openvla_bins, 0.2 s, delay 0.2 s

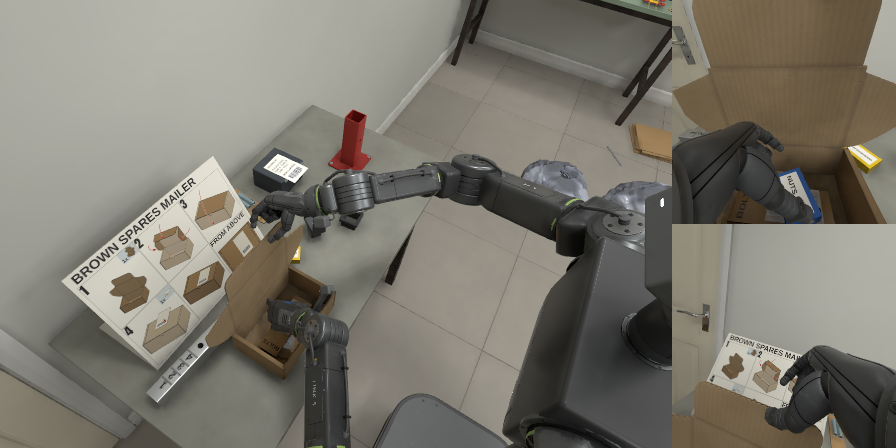R -144 13 813, -55 71 43, -77 -63 6, 19, tips 12 17 104, 13 61 105, 5 37 62, -9 34 55, -18 33 50. L -113 183 947, 1 0 100, 99 13 -1, 50, tips 12 4 105, 12 -81 106, 5 -37 54, -8 -35 48, -18 -34 43. Base. Camera 975, 7 -61 -79

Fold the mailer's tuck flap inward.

128 128 128 128 128 128 62 128 128 128 128 128 128 128 128 128 128 128 128 128 128 128 117 131 92 140 138 134 161 127 128 128 128 128 128 128 128 129 128 128 129 129 129 129 128 128 128
